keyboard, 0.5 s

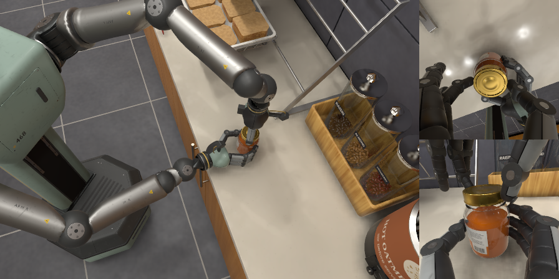R 134 988 517, 88 9 47, 47 0 -88, 63, tips 0 -43 145, 23 38 146, 0 38 146, -23 37 146. L 142 926 525, 0 100 1, -22 1 -97, 53, tips 0 39 145, 23 -78 145, 0 -33 147, -23 -77 145. Camera 1902, 1 88 47, 100 -1 0

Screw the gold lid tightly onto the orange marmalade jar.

R> z5 thumb 0 -23 3 index 0 14 1 middle 0 14 1 ring 0 14 1 L> z5 thumb 0 22 4 middle 0 -31 10
